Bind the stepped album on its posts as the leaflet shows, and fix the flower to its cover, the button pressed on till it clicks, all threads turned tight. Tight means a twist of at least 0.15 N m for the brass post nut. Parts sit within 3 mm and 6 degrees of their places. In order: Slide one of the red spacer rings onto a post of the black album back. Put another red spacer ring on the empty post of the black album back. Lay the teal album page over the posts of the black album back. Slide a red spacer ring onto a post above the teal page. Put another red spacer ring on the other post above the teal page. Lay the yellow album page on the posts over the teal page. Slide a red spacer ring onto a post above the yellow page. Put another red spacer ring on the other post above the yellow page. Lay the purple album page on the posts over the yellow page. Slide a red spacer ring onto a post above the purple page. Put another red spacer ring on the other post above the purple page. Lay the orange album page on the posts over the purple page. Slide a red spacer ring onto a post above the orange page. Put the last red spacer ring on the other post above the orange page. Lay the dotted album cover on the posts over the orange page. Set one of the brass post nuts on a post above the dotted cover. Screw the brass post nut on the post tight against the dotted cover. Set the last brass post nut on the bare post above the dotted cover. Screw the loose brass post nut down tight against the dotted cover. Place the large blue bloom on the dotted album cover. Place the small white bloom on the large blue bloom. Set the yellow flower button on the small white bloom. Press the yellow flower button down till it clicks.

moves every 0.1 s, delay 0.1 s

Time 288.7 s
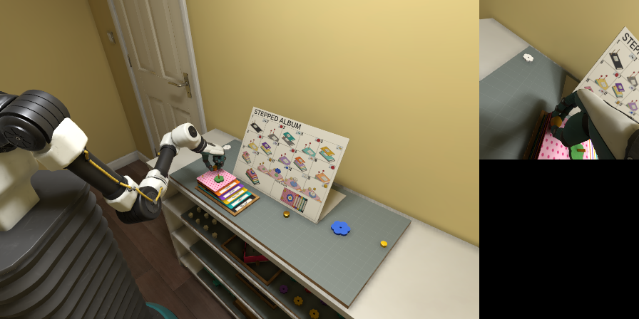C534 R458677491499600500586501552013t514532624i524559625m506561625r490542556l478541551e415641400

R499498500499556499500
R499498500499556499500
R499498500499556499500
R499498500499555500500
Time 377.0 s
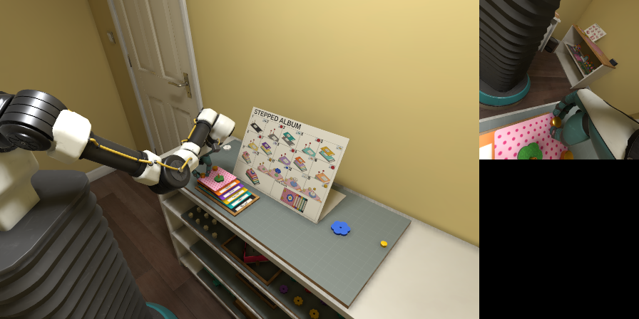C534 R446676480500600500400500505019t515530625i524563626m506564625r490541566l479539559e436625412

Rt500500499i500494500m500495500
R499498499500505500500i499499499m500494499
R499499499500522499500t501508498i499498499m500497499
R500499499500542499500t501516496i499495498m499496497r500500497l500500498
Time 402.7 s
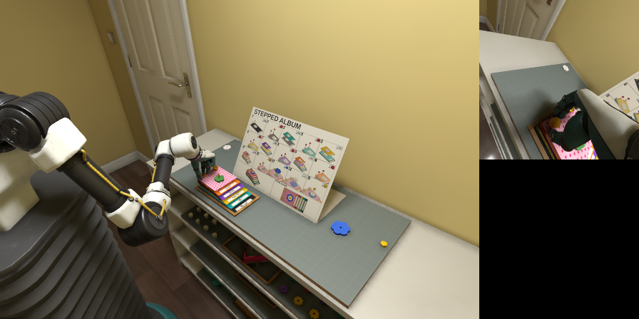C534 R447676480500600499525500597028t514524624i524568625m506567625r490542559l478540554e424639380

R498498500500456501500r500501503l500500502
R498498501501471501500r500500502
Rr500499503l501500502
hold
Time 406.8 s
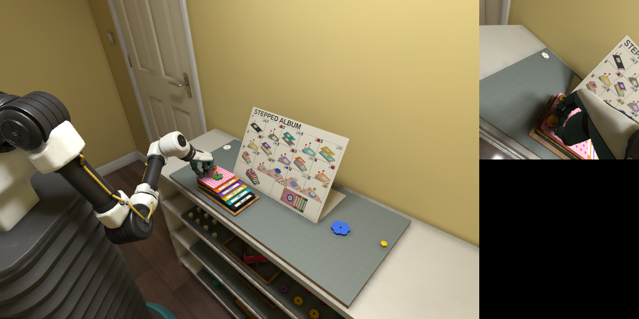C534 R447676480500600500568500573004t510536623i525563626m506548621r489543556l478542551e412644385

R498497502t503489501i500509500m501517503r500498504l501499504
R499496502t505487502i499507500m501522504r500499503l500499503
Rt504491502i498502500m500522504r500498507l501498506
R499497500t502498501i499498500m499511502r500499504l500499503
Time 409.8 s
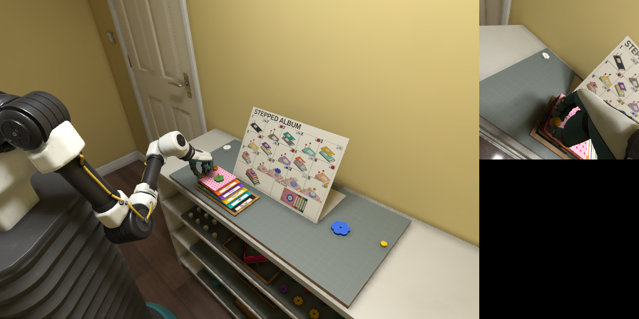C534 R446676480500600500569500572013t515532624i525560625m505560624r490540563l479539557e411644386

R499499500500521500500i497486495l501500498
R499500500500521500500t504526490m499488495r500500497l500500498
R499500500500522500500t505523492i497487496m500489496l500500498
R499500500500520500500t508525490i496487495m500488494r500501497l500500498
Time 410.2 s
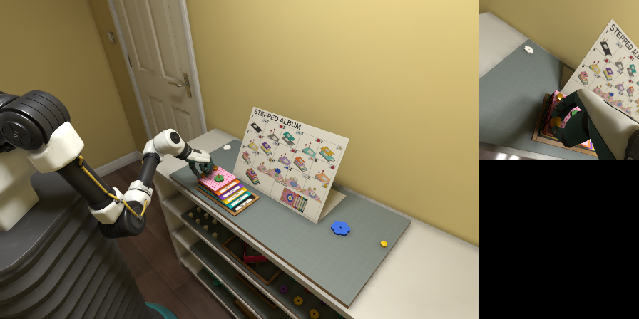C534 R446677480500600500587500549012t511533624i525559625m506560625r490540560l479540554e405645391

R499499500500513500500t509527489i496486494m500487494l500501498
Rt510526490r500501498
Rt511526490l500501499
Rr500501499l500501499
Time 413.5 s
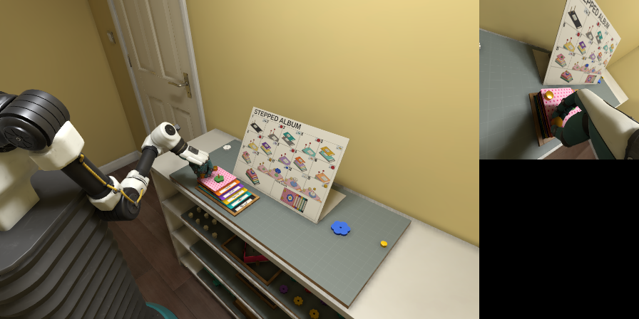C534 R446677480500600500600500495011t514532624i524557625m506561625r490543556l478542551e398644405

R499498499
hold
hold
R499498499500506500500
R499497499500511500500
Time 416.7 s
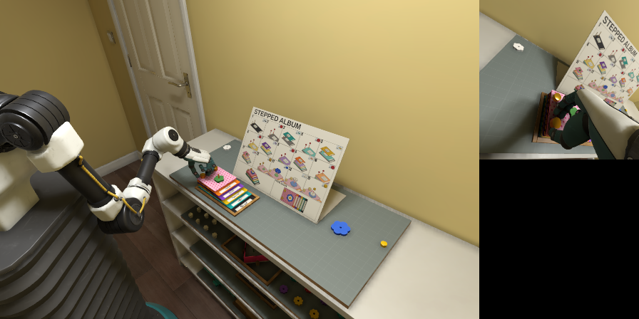C534 R446676480500600499588501548027t515525625i523568625m506568625r490540566l479539559e404645393

R498498500501481500500t500501499
hold
hold
R499498500500500500500
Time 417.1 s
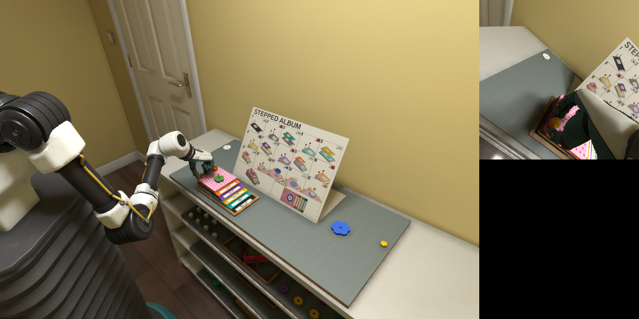C534 R446676480500600500567500574027t515526624i523568626m506568625r490541566l479539559e412644385

Rt500504500i500495500m500495500
R500499499
R500500499t500504500i500494500m500495500
Rt500504500i500494500m500495500
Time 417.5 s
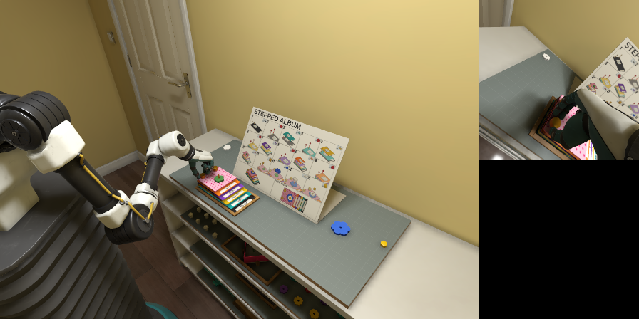C534 R446676480500600500567500574021t515528624i523564626m506564625r490541566l479539559e412644385

Rt500499500i500494500m500495500
Ri500499500m500495500
Rt500507498i500496498m500498498
Rt501519495i499491497m500494497r500500498l500500498
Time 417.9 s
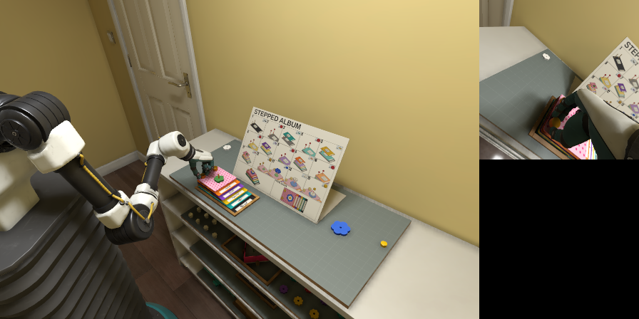C534 R446676480500600500567500574017t515528624i524560626m506560626r490541566l479539559e412644385

Rt502526491i498488495m500491495r500500497l501500497
Rt502520494i498490497m500492497
R499499500500501500500i498489496m500491496r500500497l501501497
R499499500500508500500r500500497
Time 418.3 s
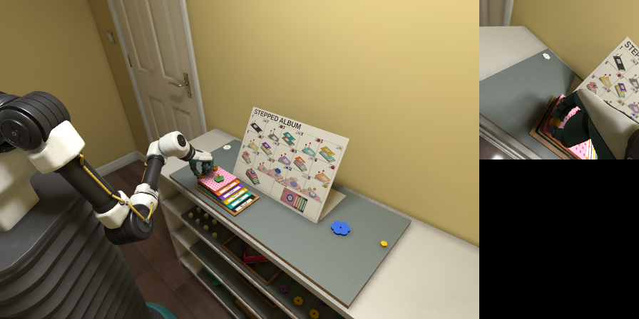C534 R446676480500600500567500574013t515531624i524559625m506560625r490540563l479539557e412644385

R499500500500515500500l500500498
R499500501500518500500m499491496r500500497l500500498
R499500500500518500500t504521493m499490496l500501498
R499500500499519500500t506524491i497489496m499489495r500501497l500501498
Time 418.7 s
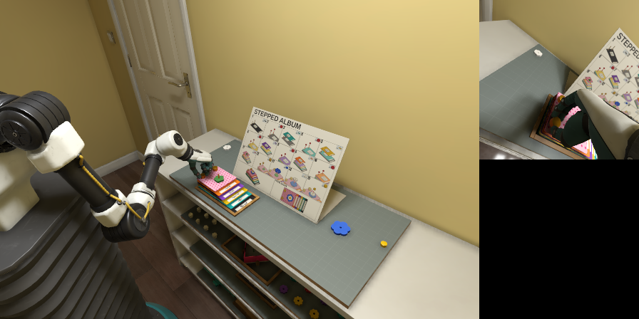C534 R446676480500600500579500562013t513531624i525558625m507560625r490540560l479540554e408645388

R499500500499519500500t507526490i496487495m499487494l500501498
R499499500500519500500t507527489r500501498
R500499500500519499500t508527489l500501499
R500499499500519499500i497487495m500486493r500501499
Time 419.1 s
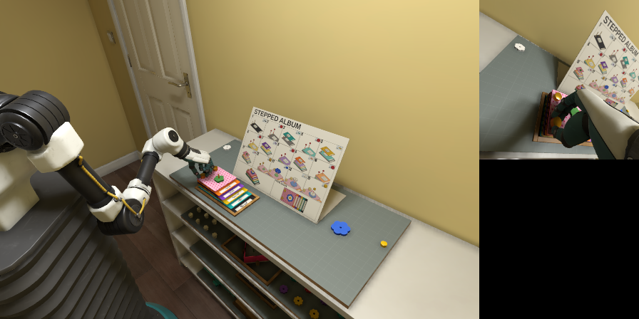C534 R446676480499600500592501538012t512532624i524558625m506560625r490541557l478541552e402645394

R500499499500518500500
R500499499500511500500t512527490r500501499
R499499500
hold
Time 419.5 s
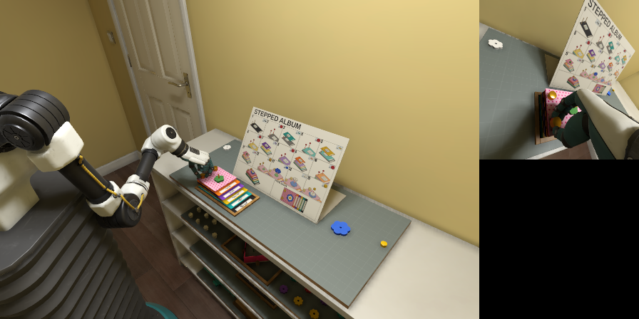C534 R446677480499600500599500517012t510532623i525558625m507560625r490542556l478542551e400645400

R499498501500501500500t513527489i496486494m498486493
hold
Rt514527489
R499499500
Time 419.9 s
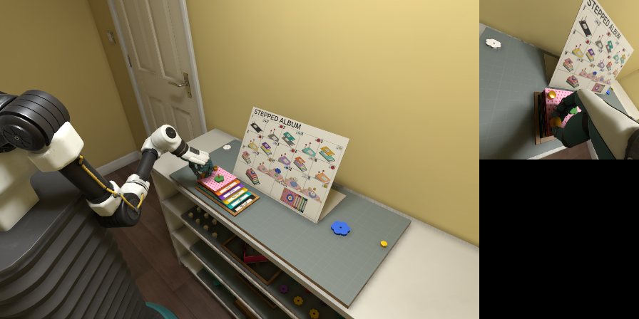C534 R446677480499600500599500516012t511532623i524559625m506560625r490543556l478542551e399645400

R499499500500504500500
R499499499500512500500
R499498499500514500500
Rt500525490m500487494
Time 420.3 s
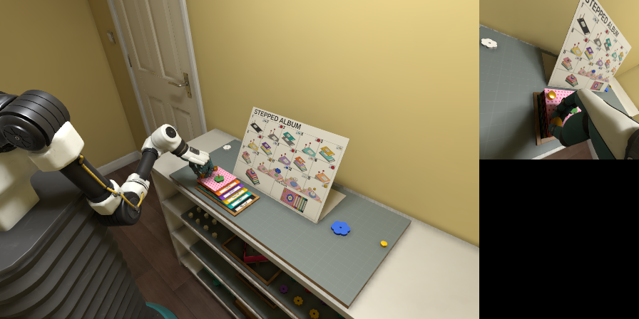C534 R446677480499600500600501509010t522533624i524557625m505559624r490543556l478542551e399644402

Rt492512495i499493498m500492497
hold
hold
R497498499t495511496i499489496m500491496
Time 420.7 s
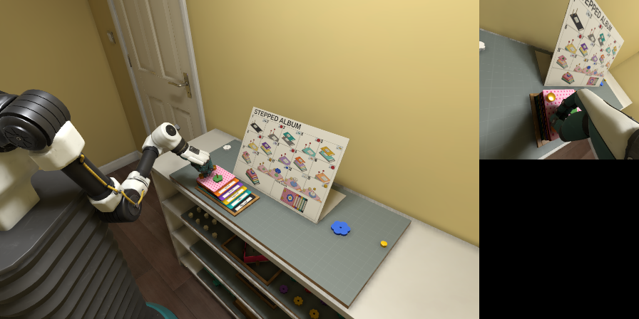C534 R447676480500600501600500502000t526548619i522553624m506554623r490543556l478542551e399644404

R497497499t493504499i500495498m500496498r500499502l500499501
R497497499t491489503i501506500m500506500r500498507l500499502
Rt489479504i501513500m500513501r500498506l501498507
R498498499t489479504i501512500m500513501
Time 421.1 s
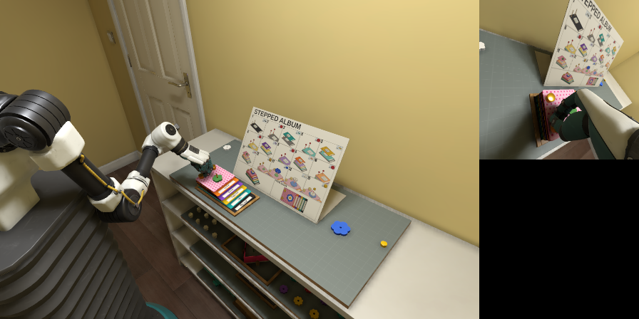C534 R447676480500600501600500502000t524545620i523557624m506558624r490541560l478541553e398644404

R498500498499500500500t491479504i501512501r500500502
Rt491486502i500507501m500503500r500500502l500499502
Rt496494501i500502501r500500502
Rt500501500i500499500r500500502l500500501
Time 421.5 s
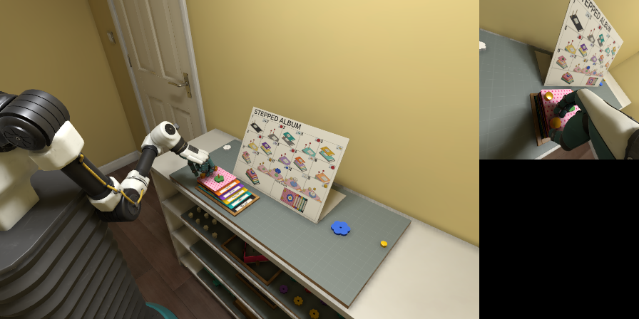C534 R446676480500600500600500502031t514523625i524569625m506569625r490540563l479539558e398644404

Rt502504500i500498500r500500502l500500501
hold
hold
R499500500t501502500m500499501
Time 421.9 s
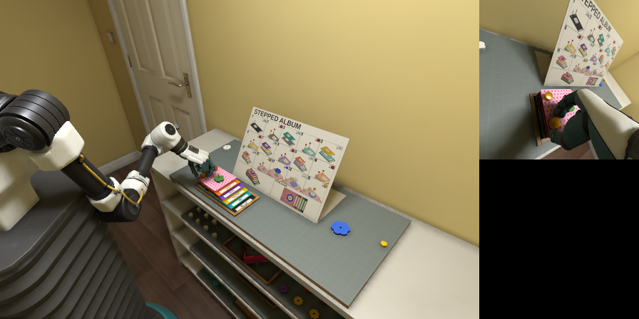C534 R446676480500600500600500502029t514524625i524568625m506569625r490540566l479539560e398644404

R499501499500497500500
R499500499500483500500m500499500
R499499499500467500500
R500498499500458500500
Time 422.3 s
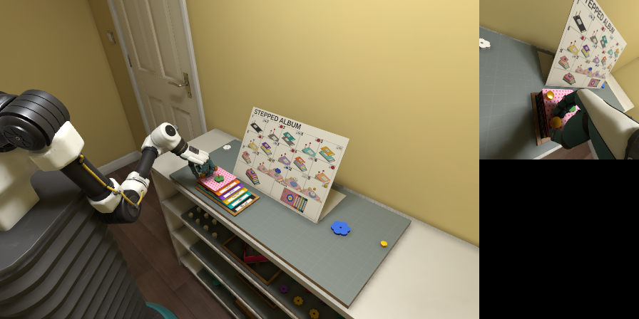C534 R446676480500600500599501511027t515526625i524568625m506568626r490540566l479539560e399644402

R499498499501456500500
R499498500501456500500
R499498500501459500500
R499497500501474500500
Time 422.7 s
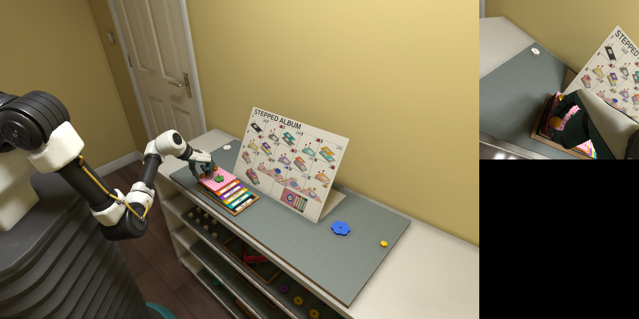C534 R446676480500600500569500572027t515526625i524568625m506568625r490540566l479539560e413644384

R498498500
hold
hold
hold
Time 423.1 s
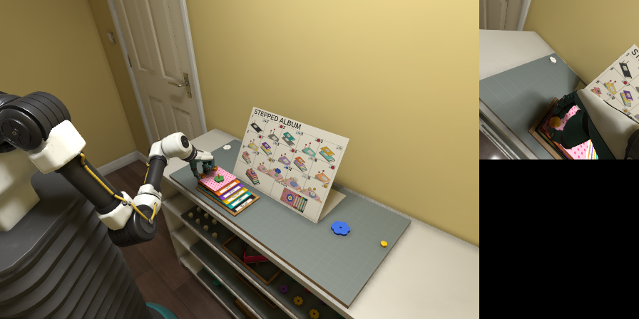C534 R446676480500600500557500582027t515526625i524568625m506568625r490540566l479539560e415643382

hold
R500499500
R501499501
hold
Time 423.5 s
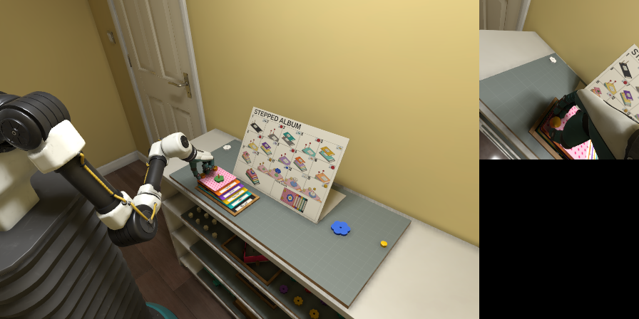C534 R446676480500600500557500582027t515526625i524568625m506568625r490540566l479539560e416643382

hold
R499499500
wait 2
R498499499t500506500i500495500m500495500
R498500499
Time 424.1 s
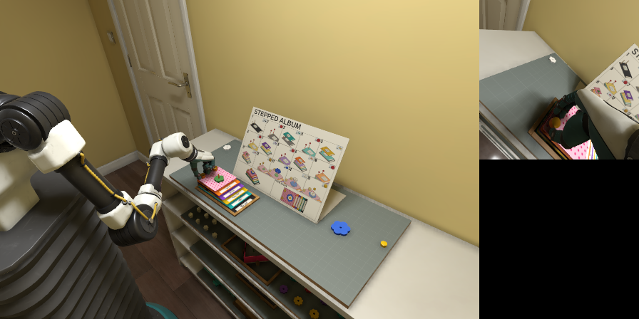C534 R447676480500600500558500582025t515527625i524567625m506567625r490540566l479539560e416643382

Rt500506500i500495500m500495500
Rt500500499i500495500m500495500
Ri500495500m500495500
Ri500494500m499500500
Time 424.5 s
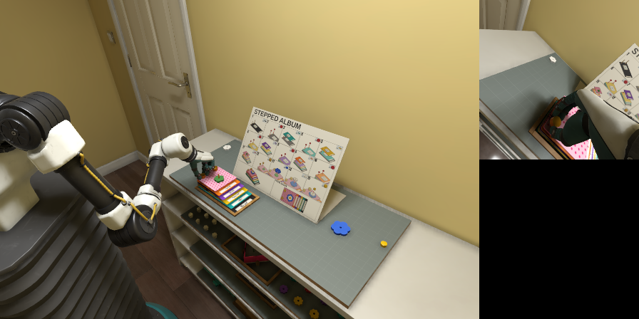C534 R446677480500600500558500582017t515529625i524562626m507561626r490540566l479539560e415643382

R499499500499500500500t501509499i499498499m500498499
Rt502520494i498494497m500493496r500500498l500501498
Rt502523493i498492497m500491496r500500497l501500497
R499499500500501500500i499491497l501501497
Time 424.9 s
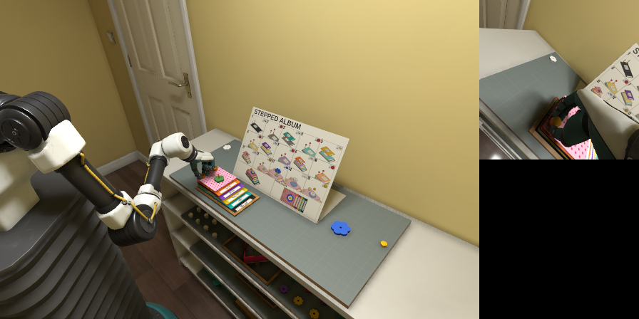C534 R446677480500600499558501582014t515531624i524560625m507560625r490540565l478539559e415643383

R499499501500507500500m499491496r500500497l501501497
R499499501500515500500r500500497
R499500501500519500500l500500498
R499500500500519500500r500500497l500500498
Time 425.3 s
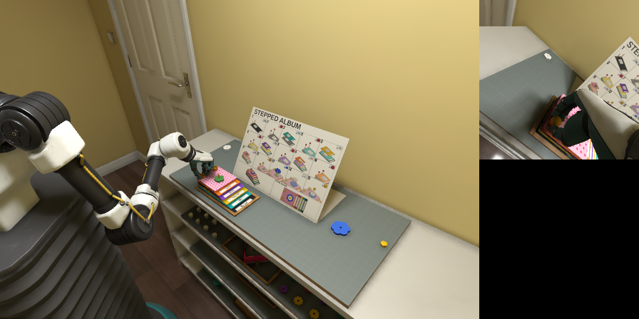C534 R446677480500600500568500573012t514532624i525560625m506560625r490540561l479540555e412644384

R499500500500519500500t505521493i497491497m500491496l500500498
R500500500499519499500t507523491i497490496m500489495r500501497l500501498
R500500500499520499500t509526490i497488495m500487494l500501498
R500500500500520500500t510527489
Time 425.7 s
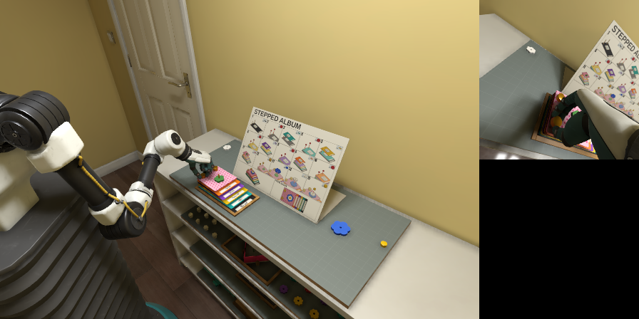C534 R446677480500600500585500552012t510533624i524559625m506560625r491541558l479541553e406645390

R500500499500520500500r499501499l500501499
R499500499500520500500t513527489m498486493
R499500499499520500500
R499500500499519500500t515527489i497488495r500502499
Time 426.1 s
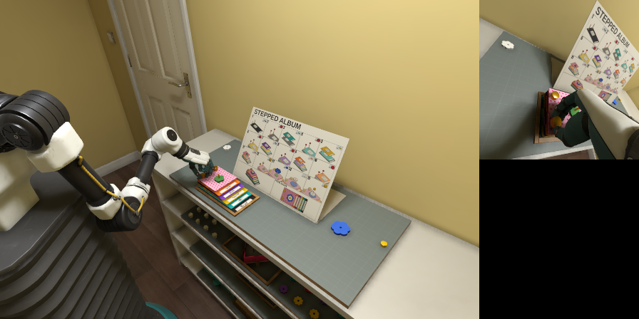C534 R446677480500600500597500523009t508534623i525559625m505558624r490542556l478542551e400645398

R499500501500520500500t516526489m500489495
R499500501500519500500
R499500501499512500500
Rt518526489i496487495m500490495
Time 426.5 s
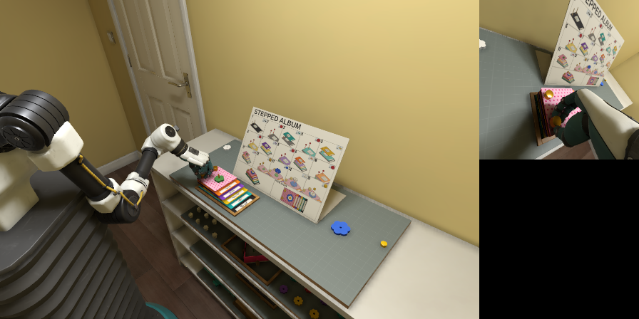C534 R446677480500600500600500500008t508535623i525559624m505557624r490543556l478542551e398644403

R499500500
hold
Rt519526489i496486495
R499500500500502500500
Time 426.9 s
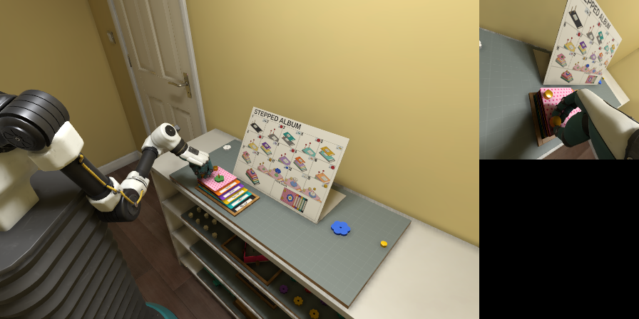C534 R446677480500600500600500499008t509534623i525559625m505557624r490543556l478542551e398644404

R499500500500504501500
R499499500500504501500t519527488i496485494m500491496
hold
hold
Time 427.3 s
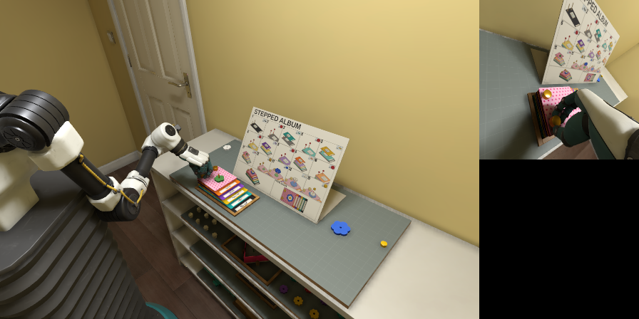C534 R446677480500600500600500495009t511534623i525560625m505556624r490543556l478542551e398644405

Rm501493497
Rt514521492i497488495m501495497
R499497501t505507498i499496499m500498499
R499495502t499499500i500501500m499501500
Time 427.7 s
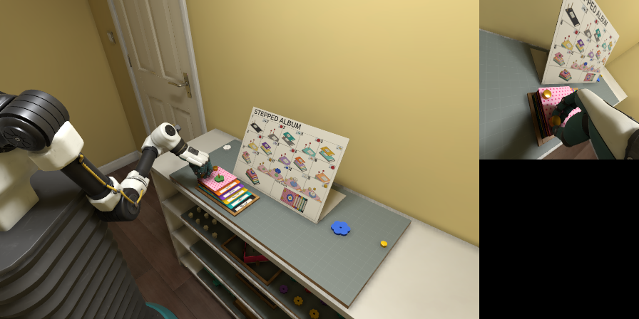C534 R446677479500600500600500495010t511534623i525561625m505556624r490543556l478542551e398644405

R499494502t500497500i500503500m499503500
R499495501t500495500i500504500m499504500
Rt503492500i499508500m500509500r500498503l501498503
Rt505493500i499505500m501510500r500499503l500499503
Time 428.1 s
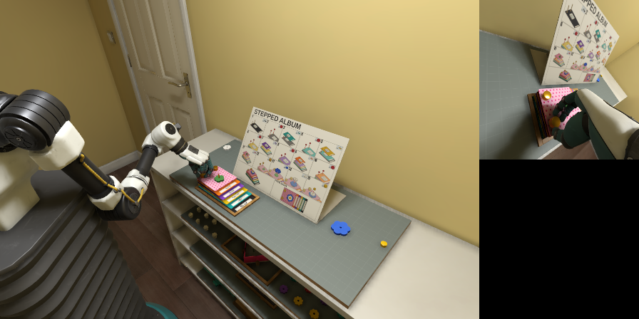C534 R446676480500600500600500495021t511528624i525566625m504562624r490543557l478542552e398643406

Rt504497501i499502500m502507501r500498506l500498505
Rm502502501r500499503l500499503
hold
Rr500500502l500500502
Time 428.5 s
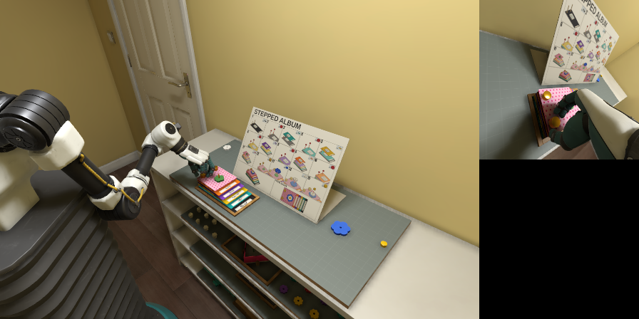C534 R446676480500600500600500495028t515525625i524568625m507568625r490541562l478540557e398643406

hold
Rr500500502
Rr500500502l501500501
Rr500500502l501500501
hold
R498498499r500499501l500499501
Rr500499501
hold
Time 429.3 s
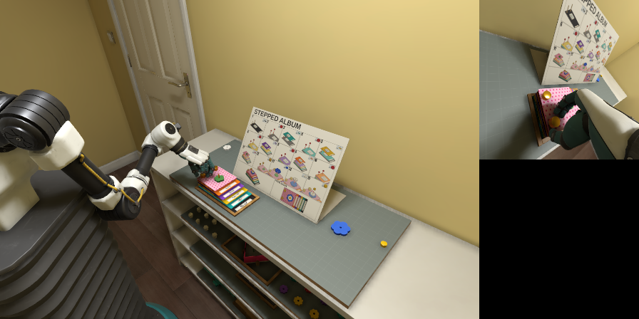C534 R446676480500600500600500495028t515525625i524568625m507568625r490540565l479539559e398643406

hold
R499492500500498500500i500501500m500501500
R500486500500495500500
R502485503500489500500
R505490505500484500500
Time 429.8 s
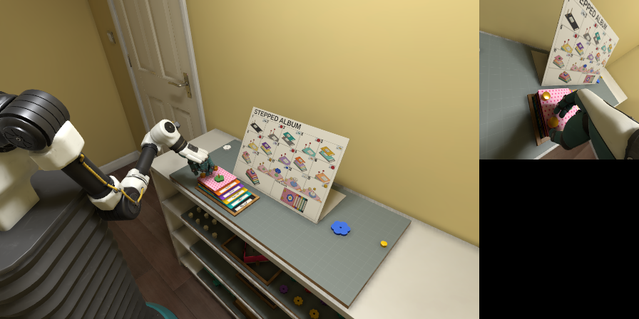C534 R446673480500600500600500498029t515525625i524569625m507569625r490540566l478539560e398643405

R506494507500482500500
R506497507500481499500
R506498506500481499500
R506499506500481500500
